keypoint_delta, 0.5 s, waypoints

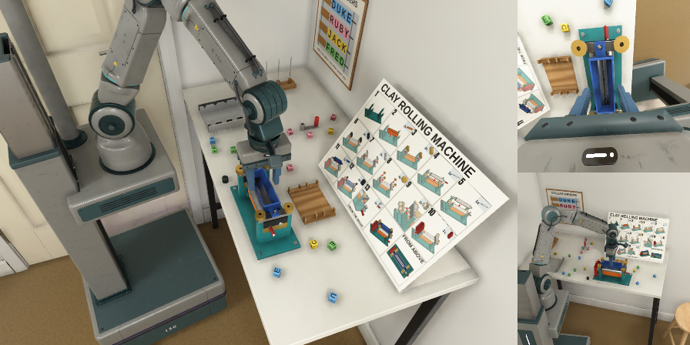R 11 664 618, 0 100 -1, -95 0 -33, 50. Camera 796, 0 72 70, 100 0 0

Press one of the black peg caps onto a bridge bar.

R498490502500500500500500500
